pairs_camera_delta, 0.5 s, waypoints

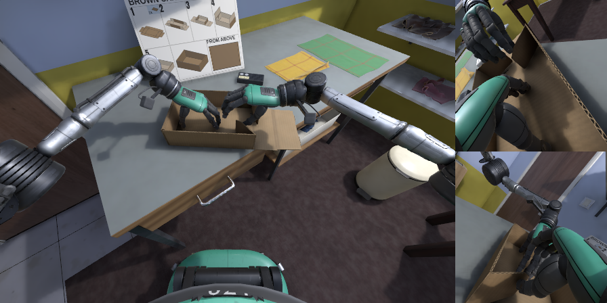R 23 -100 505, -59 45 67, -80 -35 -48, 56, tips 15 11 125, 21 81 125, 4 82 125, -13 82 121, -27 85 109. L -96 -90 574, 3 56 83, -100 -1 4, 96, tips 15 11 122, 21 -106 124, 4 -106 125, -13 -107 121, -28 -104 102. Base. Head 0 44. Camera 1218, 0 -57 -82

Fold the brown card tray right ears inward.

R: position x=-19 y=+11 z=-6 rotation rx=+0.0 ry=-0.1 rz=+0.1 grip=-1 thumb thumb_x=+0 thumb_y=+1 thumb_z=+0 index index_x=+0 index_y=-1 index_z=+0 middle middle_x=+0 middle_y=+0 middle_z=+0 ring ring_x=+0 ring_y=-1 ring_z=+0 | L: position x=-1 y=+5 z=+5 rotation rx=-0.4 ry=-0.3 rz=+0.3 grip=-9 thumb thumb_x=+0 thumb_y=-3 thumb_z=+1 index index_x=+0 index_y=-1 index_z=-1 middle middle_x=+0 middle_y=+5 middle_z=+1 ring ring_x=+0 ring_y=+0 ring_z=+0 little little_x=+0 little_y=+0 little_z=+0
